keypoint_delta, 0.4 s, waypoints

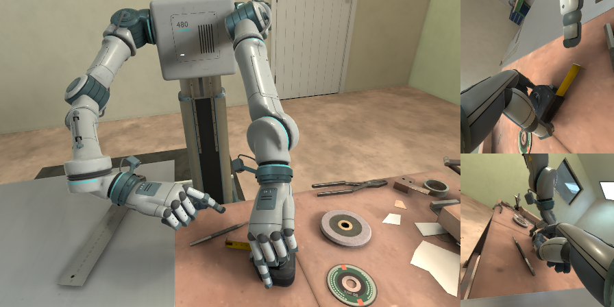R -94 399 409, 50 87 -5, 83 -49 -26, 0, tips 33 78 94, 29 110 116, 5 29 74, -8 26 69, -19 29 64. L 57 417 326, 27 94 -21, 44 7 90, 51, tips 15 1 122, 16 -95 121, 6 -36 87, -9 -31 78, -18 -32 70. Camera 442, -3 51 86, 100 6 0

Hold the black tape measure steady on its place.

R500500501t501501500i500501500m500500500r500500499l500500500 L500500499498499493504500507t500495500i500505501m500500499r500500500l500500500
